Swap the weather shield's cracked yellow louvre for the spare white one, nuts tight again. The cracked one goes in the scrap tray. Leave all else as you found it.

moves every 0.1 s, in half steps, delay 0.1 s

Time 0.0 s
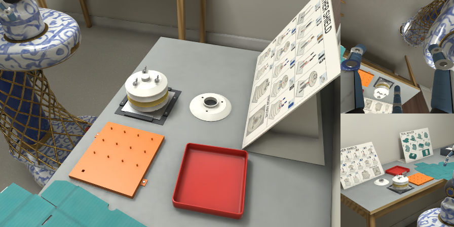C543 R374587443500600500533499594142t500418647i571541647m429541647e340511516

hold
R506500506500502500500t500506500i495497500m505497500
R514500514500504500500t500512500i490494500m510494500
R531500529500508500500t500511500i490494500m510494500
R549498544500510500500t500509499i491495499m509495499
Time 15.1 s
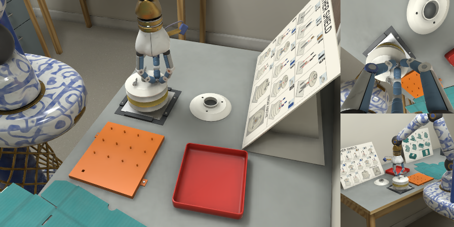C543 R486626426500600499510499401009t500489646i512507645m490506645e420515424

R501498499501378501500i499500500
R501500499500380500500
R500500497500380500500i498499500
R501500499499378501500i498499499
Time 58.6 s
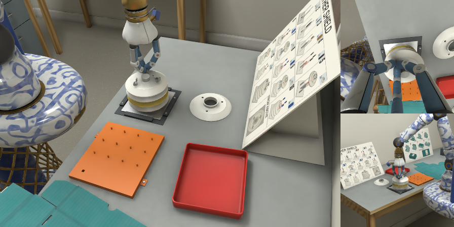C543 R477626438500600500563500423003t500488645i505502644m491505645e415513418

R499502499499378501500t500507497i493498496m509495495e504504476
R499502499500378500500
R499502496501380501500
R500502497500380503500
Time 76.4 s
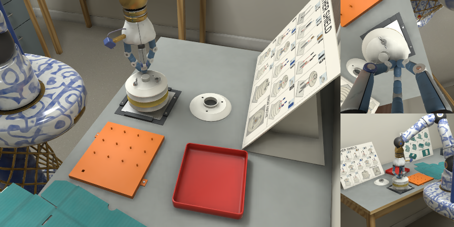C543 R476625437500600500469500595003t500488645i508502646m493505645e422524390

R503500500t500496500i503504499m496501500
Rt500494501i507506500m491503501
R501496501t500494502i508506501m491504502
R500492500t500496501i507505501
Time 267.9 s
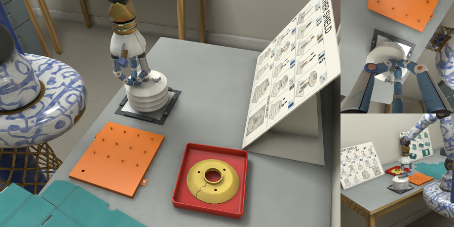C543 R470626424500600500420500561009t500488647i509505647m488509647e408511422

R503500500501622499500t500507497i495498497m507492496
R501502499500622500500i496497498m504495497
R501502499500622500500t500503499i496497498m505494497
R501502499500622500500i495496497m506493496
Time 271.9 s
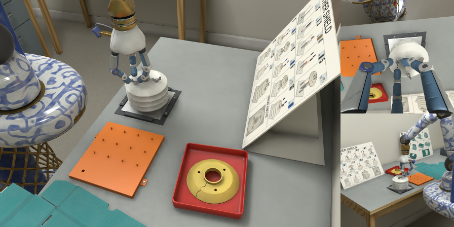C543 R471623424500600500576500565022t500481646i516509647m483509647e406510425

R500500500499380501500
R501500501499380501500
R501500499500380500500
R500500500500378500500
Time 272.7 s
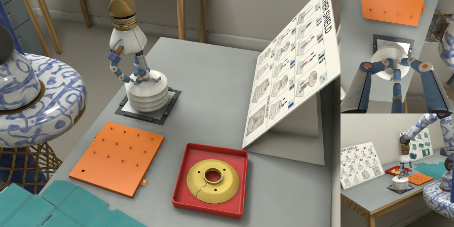C543 R471623424500600500421500561022t500481646i516509647m483509647e406510424

R500498500500422500500
R500500500500464500500
R500500500500488500500
hold
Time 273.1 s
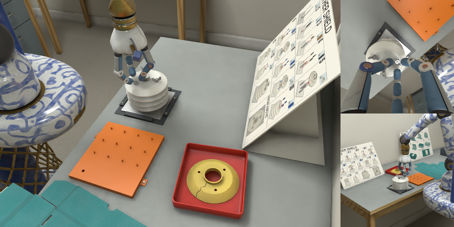C543 R471623424500600500401500517022t500481646i516509647m483509647e406510423

hold
R500506500500490500500
R500516500500478500500e510504482
R500516500500478500500t500504500i496498500m504498500e510504468
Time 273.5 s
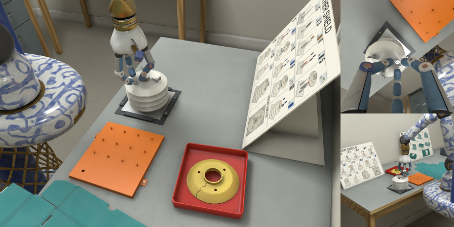C543 R471624424500600500401500511022t500481646i516509647m483509647e407511423

R501508499i495498500e504502476
R500504500t500504500i495497500m505497500
R499502501500502500500t500499500i495497500m505497500
R500500500500522500500i495497500m505497500
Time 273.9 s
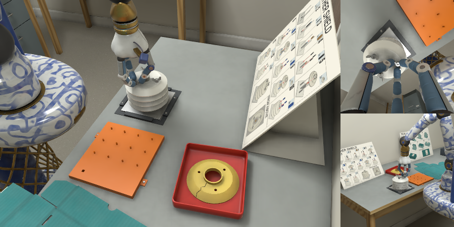C543 R471626424500600500400500504013t500485647i512507647m488507647e408511418

R500500500500566500500i499500500m505497500
R501500499501604499500t500503499i496498498m503499498
R501500499501618499500t500508497i492496495m505497496
R499502499500622500500t500511495i488494492m508495494
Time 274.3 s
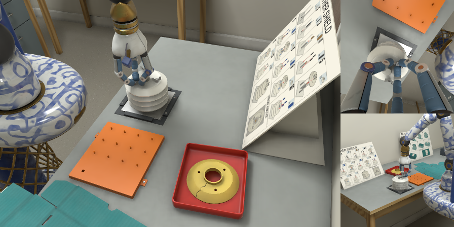C543 R471626424500600500417500555011t500482647i511505647m491505647e408511419

R499502499500622500500t500511495i488494493m507494495
R499502499500622500500t500508497i492497496m505497497
R500502500500622500500i491496496m506497497
R500502500500622500500t500509496i490495495m507496496
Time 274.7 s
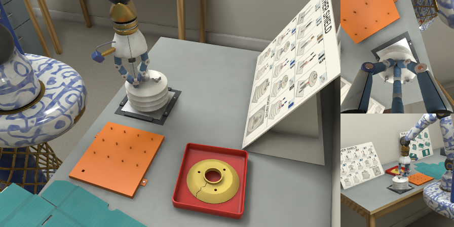C543 R471626424500600500491500600006t500484647i508504645m494504645e408511420

R500502500500622500500
R500502500500620500500
R500502500501620499500
R500502500501622499500
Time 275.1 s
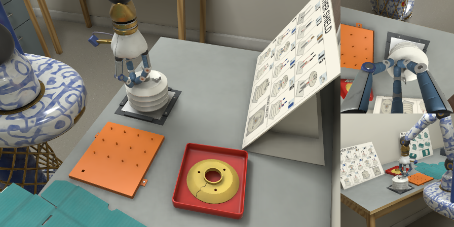C543 R471626423500600500572500569006t500483647i509504646m494504645e408511422

R500502500500622500500
R500502500500622500500
R500502500500622500500
R500502500500622500500
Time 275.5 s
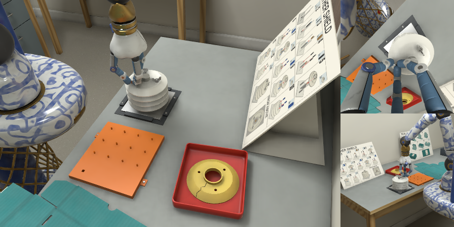C543 R470626424500600500599500486006t500483647i509504646m494504645e408511423

R501502501500622500500
R501502501500622500500
R500502500500622500500
R500502500500622500500
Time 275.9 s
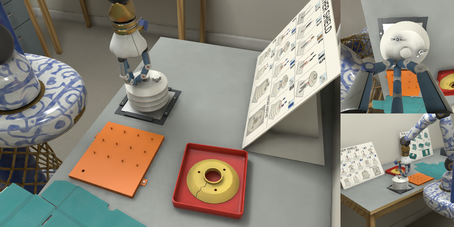C543 R470626424500600500551500414006t500483647i509504646m494504645e408511424

R500502500500620500500
R500502500500620500500
R500502500500622500500
R501502499500604500500t500506498i493497497m504497498
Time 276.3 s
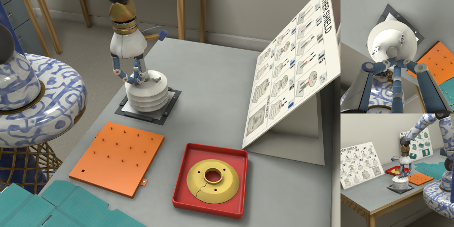C543 R471626424500600500464500407006t500483647i509503646m494504645e408511425

R500500500500558500500t500501500i499499500m501500500
R503498497t500499500i498501499m497501501
R503492497t500497500i498502499m496502501
R503486497500482500500t500497500i499503499m496502501
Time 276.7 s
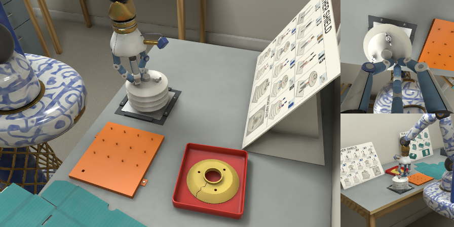C543 R470625425500600500433500426008t500483647i513502646m495503644e407511426

R501486499500438500500t500496500m496502501
R500490500500400500500t500497499i500503499m497502500
R500496500500386500500t500499500i504504501m494503501
R500500500500384500500t500502500m494503501
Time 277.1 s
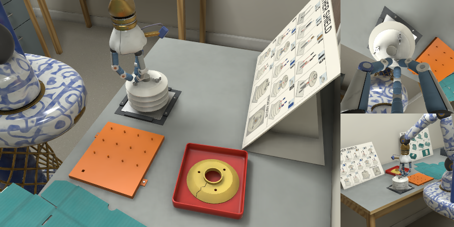C543 R471623424500600500478500402014t500479647i512505645m490506645e406511425

R499500499500384500500i503503501m495503501
R500500500500384500500m497502501
R500500500499384501500i501501500
R501500499499384501500
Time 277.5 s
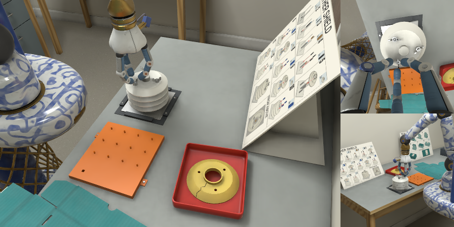C543 R471623424500600500560500420020t500481647i515509647m485509646e406510424

R500500500500384500500
R500500500501382501500
R500500500499384501500
R500500500499384501500
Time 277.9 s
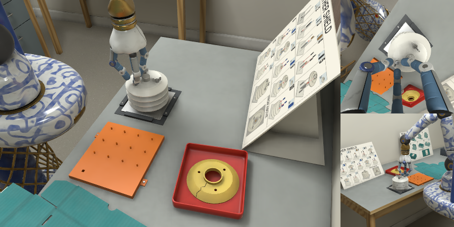C543 R471623424500600500600500494021t500481647i516509647m484509646e406510423

R500500500500384500500
R499500499500384500500
R499500499499382501500
R500500500499382501500
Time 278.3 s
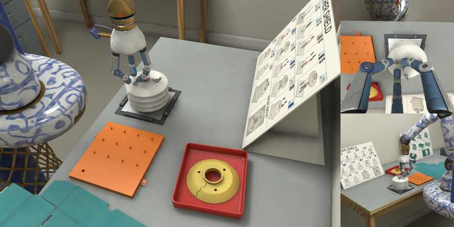C543 R471623424500600500570500571021t500481647i516509647m484509646e406510422

R500500500500384500500
R500498500500384500500
R500498500499384501500
R500500500499400501500
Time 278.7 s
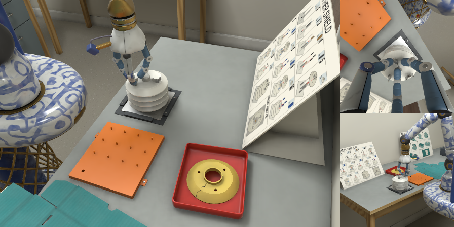C543 R471623424500600500491500600021t500481647i516509647m484509646e406510421

R500500500500438500500
R500500500500474500500
R500500500500492500500
hold
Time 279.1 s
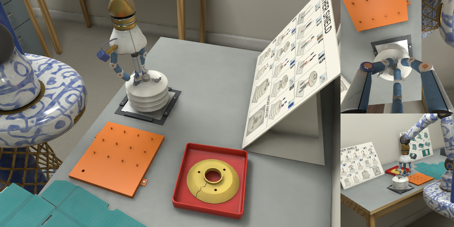C543 R471623424500600500453500588021t500481647i516509647m484509646e406511421

hold
R500500500500510500500
R501500499500522500500
R503500497500542500500
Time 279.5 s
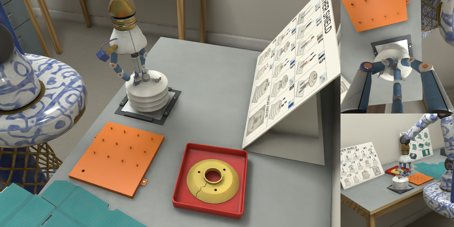C543 R471623424500600500457500590021t500481647i516509647m484509646e406511421

R503500497500554500500
R501500499500548500500
R501502499500532500500
R501508499
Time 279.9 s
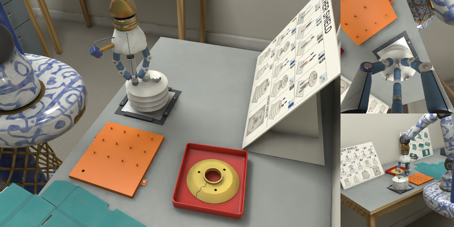C543 R471623424500600500489500599021t500481647i516509647m484509646e407511421

R501514499500504500500t500503500i498499500m502499500
R500514500t500505500i496498500m504498500
R500510500500502500500t500505500
Rt500506500i496498500m502499501
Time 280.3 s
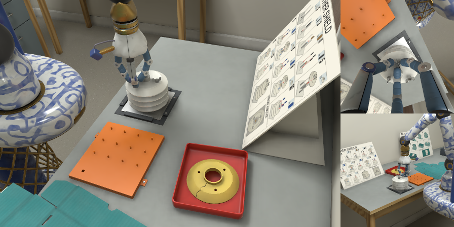C543 R471626424500600500493500600014t500485647i514508647m489506645e408511421

R499502501500510500500t500500499i496497500m497502501
R497502500500550500500i496497500m497502501
R497502500500592500500t500503499i498499499m500501500
R499500499500614500500t500507498i495497496m505497498
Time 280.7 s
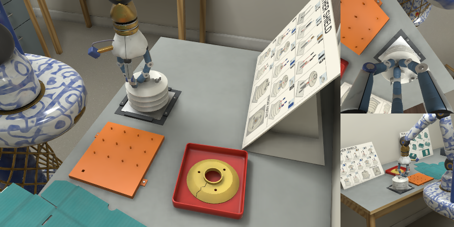C543 R471626424500600500519500598011t500485646i511506647m488506646e409511421

R499500499500618500500t500508498i494496496m507496497
R497500500501618499500t500507497
R499500501501618499500
R499500501500618500500
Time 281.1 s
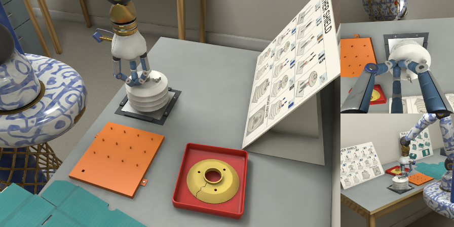C543 R471626423500600500587500549005t500489646i509506645m492503644e408511422

R500502500500618500500
R500502500500618500500t500507497i493496496m505499498
R500500500500618500500
R501502501500618500500t500508496i491495495m506498497e500500514
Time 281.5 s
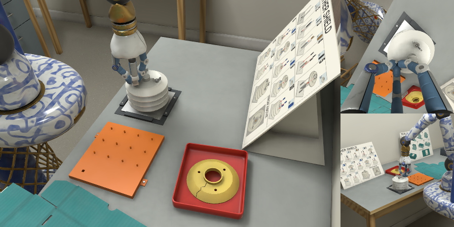C543 R470626424500600500594500465003t500489646i509505645m493502644e408511423

R501502501500618500500
R501502501500620500500
R501502501500620500500
R501502501499618499500
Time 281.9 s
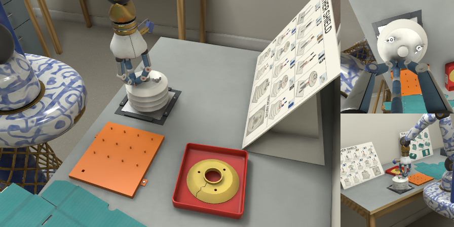C543 R470626424500600500533500406002t500490646i508505645m493502644e408511426

R500502500500618500500
R500502500501618499500
R501502499500618500500
R501502499500618500500
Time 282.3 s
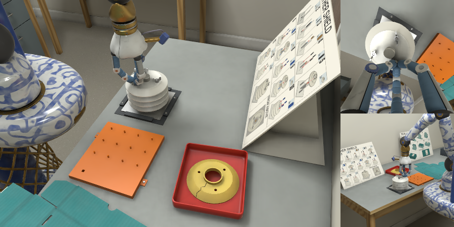C543 R471626424500600500449500414002t500490646i509505645m493502644e408511427

R501502499500612500500
R500502500500584500500
R500502500500554500500
R500502500500540500500
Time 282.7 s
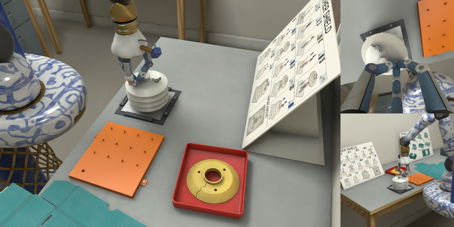C543 R471626424500600500405500468002t500490646i508505645m493502644e408511428

R499502499500536500500
R499502499500536500500
R499502499500536500500e503502520
R499500499500528500500t500506496i493496496m505499497e501504533
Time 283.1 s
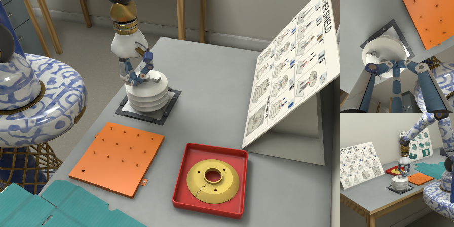C543 R471626424500600500400500495002t500490646i508505645m493502644e408511429

Rt500500499i499499499m500503500
R499496499t500494500i505503501m493506502
R499488499t500492501i507504502m491507503
R500484500500474500500t500493501i507504502m491507503
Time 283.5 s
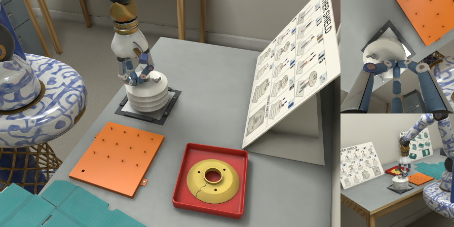C543 R471625424500600500400500504009t500486646i511506645m490505645e408512433

R500488500500428500500
R500494500500396500500t500499500m498501500
R500496500500386500500
R500498500500384500500
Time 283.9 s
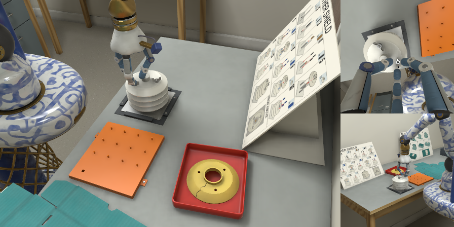C543 R471623424500600500413500451022t500481647i516509647m483509647e406511431

R500500500500384500500
R500500500500384500500
R500500500499384501500
R500500500499384501500
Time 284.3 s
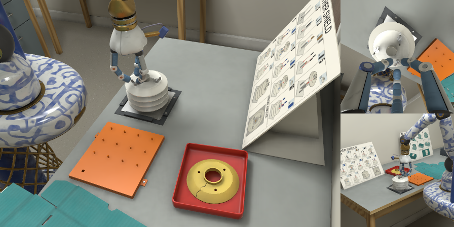C543 R471623424500600500481500402022t500481647i516509647m484509646e406511429

R500500500501384501500
R500498500501384501500
R500498500500384500500
R500500500500384500500
